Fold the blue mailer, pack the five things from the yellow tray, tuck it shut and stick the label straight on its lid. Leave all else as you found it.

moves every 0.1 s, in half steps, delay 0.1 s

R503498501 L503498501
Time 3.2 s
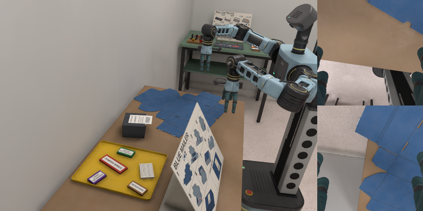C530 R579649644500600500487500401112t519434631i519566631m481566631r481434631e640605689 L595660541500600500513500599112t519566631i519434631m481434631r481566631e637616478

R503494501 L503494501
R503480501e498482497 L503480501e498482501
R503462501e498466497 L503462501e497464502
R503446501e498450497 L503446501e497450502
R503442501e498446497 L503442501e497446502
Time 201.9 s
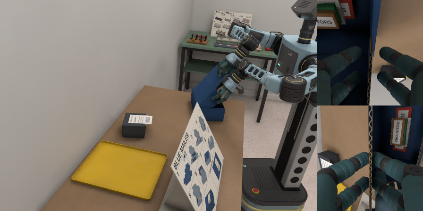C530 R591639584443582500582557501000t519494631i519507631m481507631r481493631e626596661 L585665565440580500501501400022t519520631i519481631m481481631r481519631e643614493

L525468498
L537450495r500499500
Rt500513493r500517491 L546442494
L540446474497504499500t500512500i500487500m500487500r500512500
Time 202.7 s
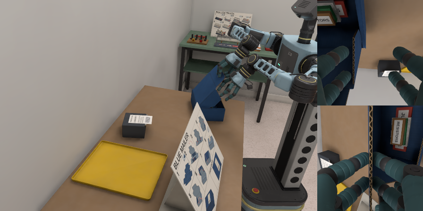C530 R591639584443582500582557501000t519494631i519507631m481507631r481493631e626596661 L592654557440580501496498400065t519541631i519461632m481461632r481539632e652610485

L489506443488572493500
L484510460490578492500i500496499
L481510474492580491500
L479510482494582490500
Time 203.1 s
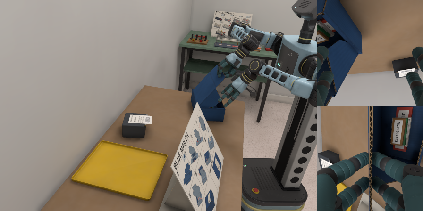C530 R591639584443582500582557501000t519494630i519507631m481507631r481493631e626596661 L591655546447583516460492409103t519560631i519440631m481441631r481559631e666611476

L480512487494582490500
L479512490494582490500
L478514492494582490500e460500519
L478516495494582490500e450500525
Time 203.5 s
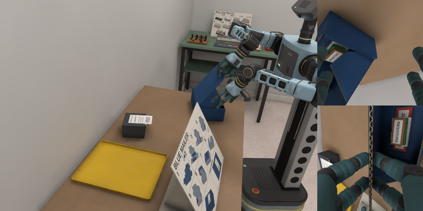C530 R591639584443582500582557501000t519494630i519507631m481507631r481493631e626596661 L588658544464587533424493436104t519560631i519440631m481440631r481560631e666612476

L477520501494582490500e436500534
L478528514496578491500
L476538532495572492500
Ri500481489m500479489r500516492 L478550555496556493500
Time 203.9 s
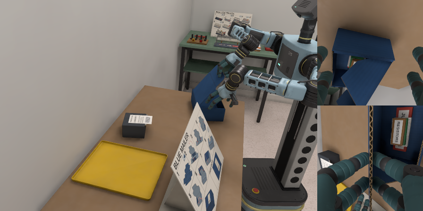C530 R591639584443582500582557501000t519494630i519507631m481507631r481493631e626596661 L585661543484589542405496470104t519560631i519440631m481440631r481560631e658612481

L481564574
L486568575497516499500
L493570559
L498564537
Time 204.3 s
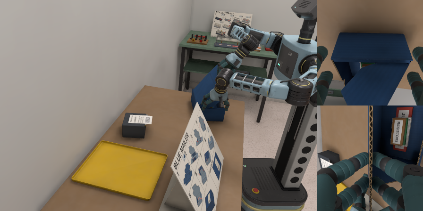C530 R591639584443582500582557501000t519493631i519507631m481506631r481493631e626596661 L581670553501591542400501500104t519560631i519440631m481440631r481560631e646616490

L502560518
R513508501499502506500 L503546508
R533526503498502516500 L502528503
R550544501498500523500
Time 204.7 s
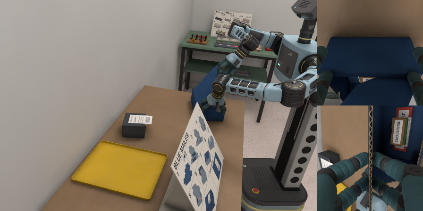C530 R591639584442582500582558500000t519493631i519507631m481506631r481493631e626596661 L580679557500591542400500501104t519560631i519440631m481439631r481560631e644619493

R558556501500500526500 L502520503
R558562501500500526500
R553566501499500524500 Lm500502501r500499501
R549570502498500523500
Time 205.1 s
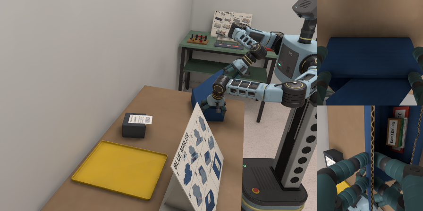C530 R599646584432573500573568500000t519493630i519507631m481506631r481493631e626598659 L580679557500590544400500500104t519560631i519440631m481438630r481561630e644620493

R544572502500500522500 Lm500503501
R527548502501500523500
R501502502500500526500
R475460502499500532500 Lm500504502r500498501
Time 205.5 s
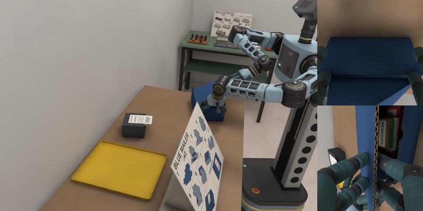C530 R606656584422563500563578500000t519494630i519507631m481507631r481493631e625601654 L580680557500590544400500500104t519560631i519440631m481438630r481561631e644620493

R458436501499500539500t500513494m500478488r500515493
R453440501498500549500
R459456503499500558500 Lm500505502
R469484503499502562500e509490447
